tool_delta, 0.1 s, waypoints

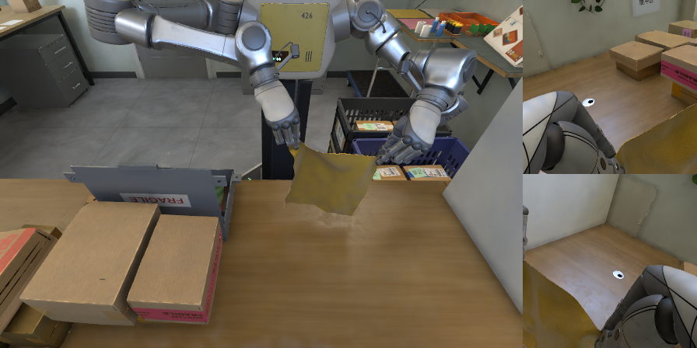R 74 386 509, 28 96 4, 21 -2 -98, 0, tips 17 44 136, 18 55 136, 7 48 68, -11 46 60. L 280 414 484, -42 90 9, 20 0 98, 0, tips 17 -43 136, 18 -57 136, 7 -49 67, -11 -47 60. Base. Camera 682, -1 69 72, 100 1 0

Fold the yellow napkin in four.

R498498509497503513500t503526489i505476489m500500500r500499501 L500503491500493500500t502481493i503518493m500500500r500500500 B500500500
